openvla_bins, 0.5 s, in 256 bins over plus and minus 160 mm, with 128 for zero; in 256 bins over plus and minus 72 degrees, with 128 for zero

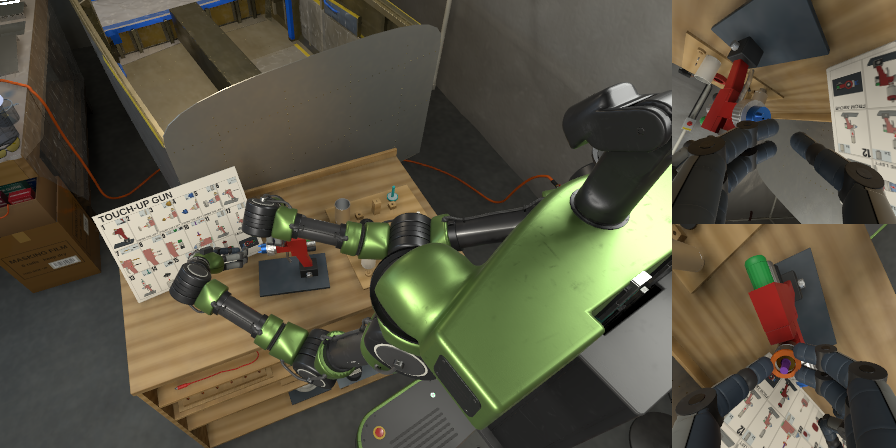R -157 27 1188, 3 46 89, -12 88 -46, 18, tips 0 -18 145, 12 17 146, -12 16 146. L -272 79 1196, 54 -18 82, -83 -23 50, 11, tips 0 15 146, 12 -13 146, -12 -13 147. Base. Camera 2066, -1 -61 -79

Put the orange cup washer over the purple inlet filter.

128 128 130 116 127 129 5 128 128 128 128 128 128 128 128 128 128 128 128 128 128 128 23 128 128 128 128 128 128 128 128 128 128 128 128
